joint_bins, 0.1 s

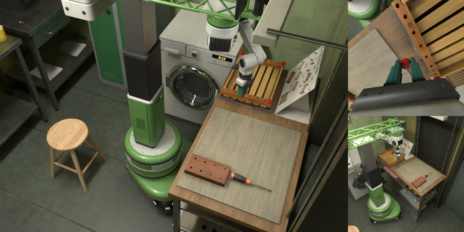R joints -105 89 134 139 -53 -63 -22, 449 145 982, 1 0 -100, 37 93 0, 26. Torso joints 604. Base. Camera 673 -1287 2311, -28 62 -73, 91 40 -1

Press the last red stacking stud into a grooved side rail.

111 137 135 128 130 139 131 0 128 128 128 128
